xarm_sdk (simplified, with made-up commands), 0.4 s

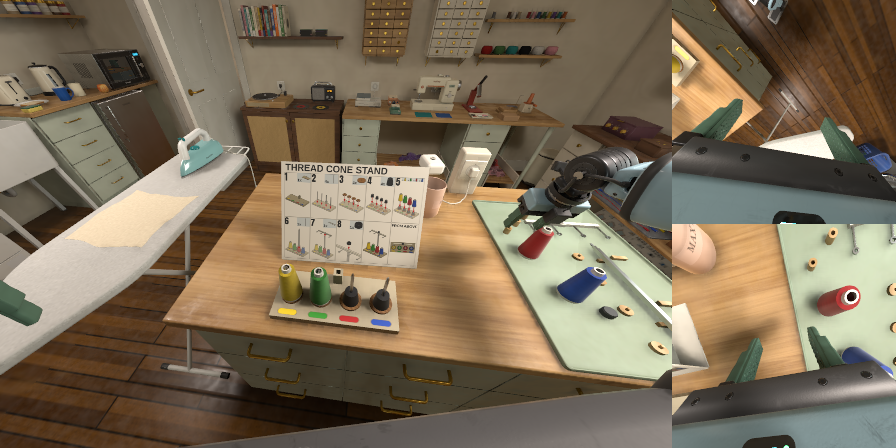R 544 -553 161, 31 -8 -95, -22 -98 1, 64. L 280 396 311, 0 -1 -100, -43 90 0, 110. Base. Camera 147 -8 565, 74 -7 -67, -10 -100 0
right.set_servo_cartesian([543.9, -553.5, 161.4, 179.5, -18.7, -12.3])
right.set_gripper_position(495)
left.set_servo_cartesian([280.3, 395.8, 311.0, -179.7, -0.1, -154.6])
left.set_gripper_position(850)
base.move(0.0, 0.0, 0.0)

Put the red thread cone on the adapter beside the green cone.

right.set_servo_cartesian([558.9, -645.4, 151.8, 179.3, -18.9, -12.3])
left.set_servo_cartesian([280.5, 395.6, 311.2, -179.8, -0.1, -154.6])
base.move(0.0, -0.1, 0.0)
